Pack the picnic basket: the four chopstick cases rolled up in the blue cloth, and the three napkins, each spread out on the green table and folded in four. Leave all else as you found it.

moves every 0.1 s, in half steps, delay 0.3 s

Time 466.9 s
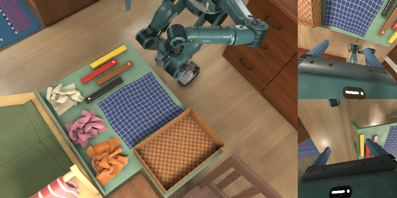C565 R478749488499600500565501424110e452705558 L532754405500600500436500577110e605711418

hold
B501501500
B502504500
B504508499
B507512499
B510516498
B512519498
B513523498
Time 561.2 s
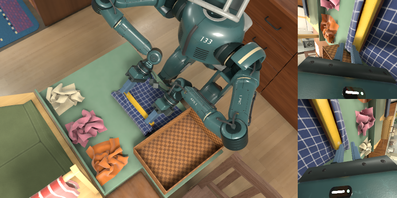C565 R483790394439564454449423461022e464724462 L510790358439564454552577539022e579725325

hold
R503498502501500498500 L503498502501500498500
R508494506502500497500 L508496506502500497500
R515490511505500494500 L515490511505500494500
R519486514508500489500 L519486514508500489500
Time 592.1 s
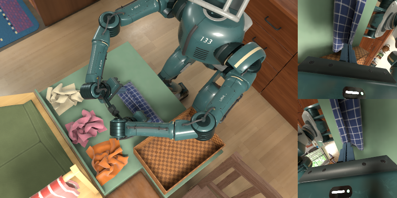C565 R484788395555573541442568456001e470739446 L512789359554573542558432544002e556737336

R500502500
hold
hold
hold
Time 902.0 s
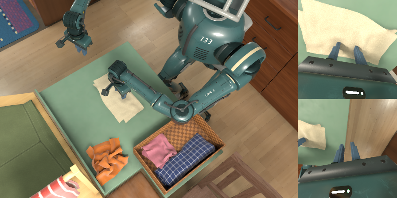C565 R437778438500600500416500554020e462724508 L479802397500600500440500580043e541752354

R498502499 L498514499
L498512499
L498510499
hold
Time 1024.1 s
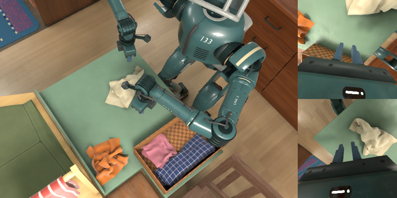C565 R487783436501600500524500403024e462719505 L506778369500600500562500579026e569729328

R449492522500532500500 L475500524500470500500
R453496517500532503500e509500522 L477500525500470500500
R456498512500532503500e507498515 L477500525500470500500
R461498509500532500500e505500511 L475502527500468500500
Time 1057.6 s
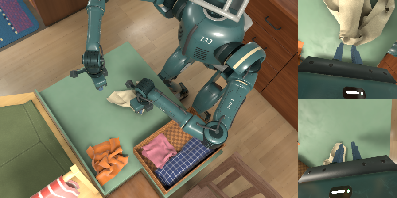C565 R458784398501600501455500589024e463716471 L506794374500600500583500556025e566742329

hold
L500502500
L500508500500498500500
L500516500
L499520502
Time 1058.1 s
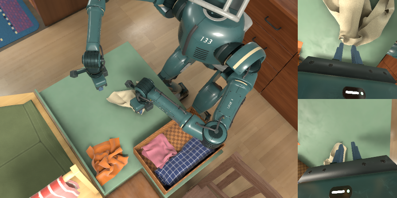C565 R458784398501600501455500589024e463716471 L506795374500600500582500557025e566742329

L499520502502498501500
L500518500
L501518498500498500497
L500520500
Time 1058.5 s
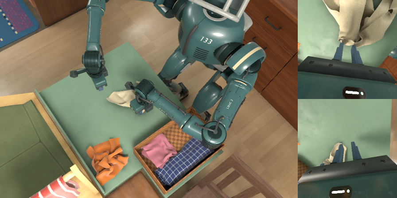C565 R458784398501600501455500589024e463716471 L506798374500600500581500558025e566743330

L499520502500498500500
L500520500
L500522500500498500500
L500518500
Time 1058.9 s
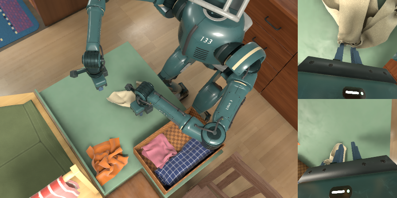C565 R458784398501600501455500589024e463716471 L506802374500600500581500559022e566746330

L500512500498498499503
L500510500
L502508501
L502506501500500500497
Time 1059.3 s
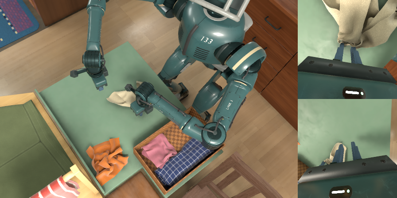C565 R458784398501600501455500589024e463716471 L506802374499600501580500560022e567746330

hold
hold
hold
hold
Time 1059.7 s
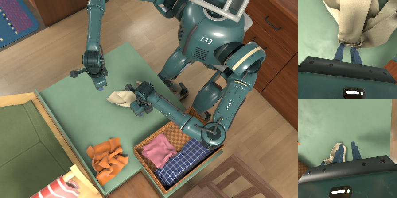C565 R458784398501600501455500589024e463716471 L506802374499600500580500560022e566746330

hold
L501506498500500500497
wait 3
L500506500498500499495
hold
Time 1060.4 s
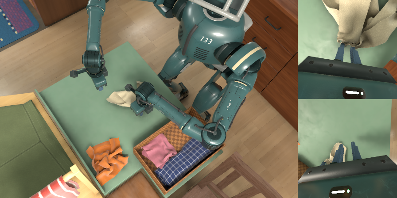C565 R458784398501600501455500589024e463716471 L506802374499600500580500561019e567746330

hold
L503506500
L503506500500500500495
hold
hold
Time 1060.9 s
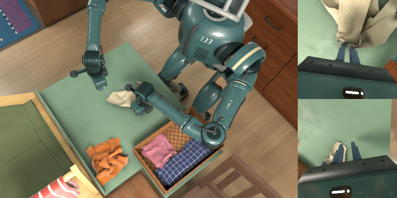C565 R458784398501600501455500589024e463716471 L506802374499600500580500561014e566746330

hold
L500506500498500499497
hold
L500506500500500500504
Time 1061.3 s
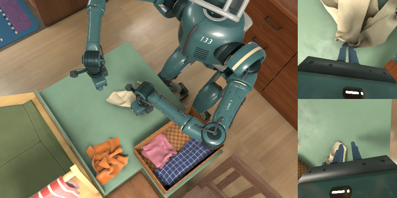C565 R458784398501600501455500589024e463716471 L506802374499600500580500561009e567746330

hold
L500506500500500500495
L502506501
hold
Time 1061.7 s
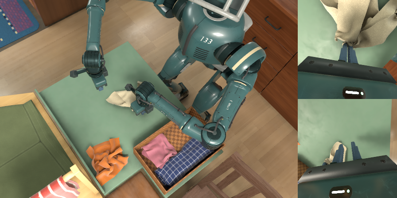C565 R458784398501600501455500589024e463716471 L506802374499600500580501561005e567746330

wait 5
L503508500
hold
L502506501
hold
hold
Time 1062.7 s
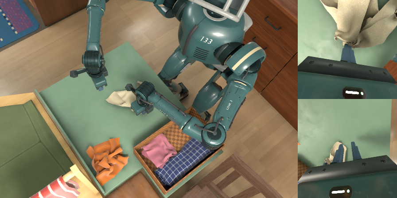C565 R458784398501600501455500589024e463716471 L506802374499600500579501561000e567746330

L503504500
L504498501
L504490501500502497500
L506480499
L508474499
L512470497501500498500
L515474493
L522476491
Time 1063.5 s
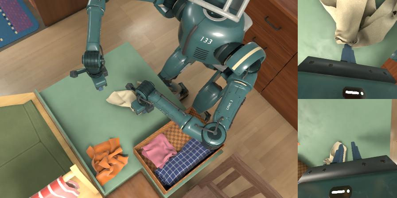C565 R458784398501600501455500589024e463716471 L507800375500600500580500560000e567745329

L524480488
L524484488
L527488487
L528490486
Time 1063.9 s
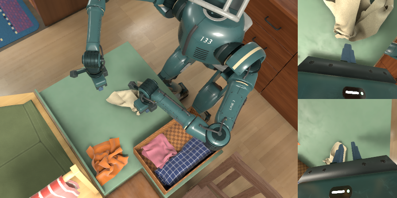C565 R458784398501600501455500589024e463716471 L511794373501600500580499560000e570743328

L525492486
L521496488
L515498493
L508500496
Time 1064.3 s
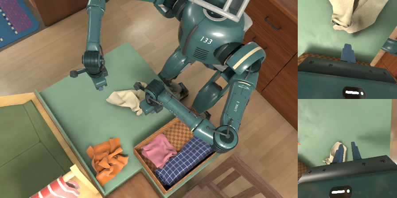C565 R458784398501600501455500589024e463716471 L516791371501600500580499560000e576741325

L504500498
hold
hold
hold
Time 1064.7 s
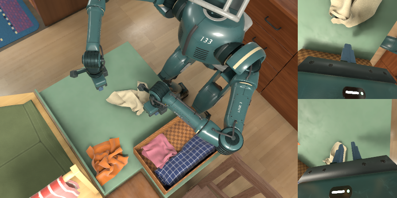C565 R458784398501600501455500589024e463716471 L520791369501600500580499560000e579741324

L498500499500504500500
L494498498500508500500
L490496497500514500500
L486496495500520500510
L482496494500526500508
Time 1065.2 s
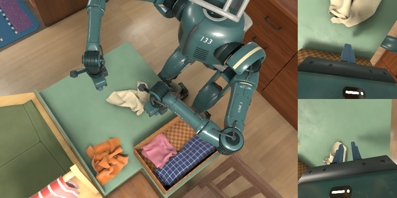C565 R458784398501600501455500589024e463716471 L520791369501600500581499559000e579741324

L480494493499530502511
L480494493499532502500
L480496493500532500505
L479496495500532500500e486490505
